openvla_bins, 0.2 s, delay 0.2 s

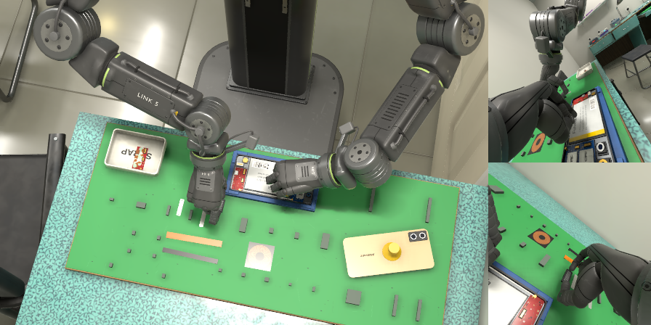R -47 83 1477, 15 38 92, -21 92 -34, 13, tips 14 22 91, 14 56 92, 6 38 53, -8 34 48, -18 35 43. L 64 31 1479, -35 25 90, 93 2 36, 0, tips 17 -37 67, 14 -41 105, 5 -36 63, -8 -34 55, -19 -33 50. Base. Camera 1462, -3 -33 -94

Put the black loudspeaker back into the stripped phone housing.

133 122 137 128 128 128 0 128 128 128 128 128 128 128 128 128 128 128 128 128 128 128 128 128 128 128 128 128 0 128 128 128 128 128 128 128 128 128 128 128 128 128 128 128 128 128 128
